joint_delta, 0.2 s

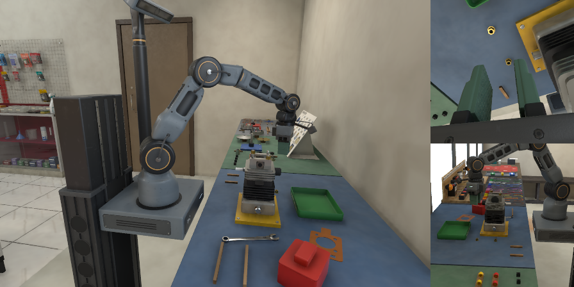R joints -27 26 88 -1 66 42, 499 219 201, 0 -1 -100, -26 -96 1, 27. Torso joints 520. Base. Camera 382 -715 456, -16 96 -25, 99 17 1

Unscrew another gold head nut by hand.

R530444533498520718502 B500500500
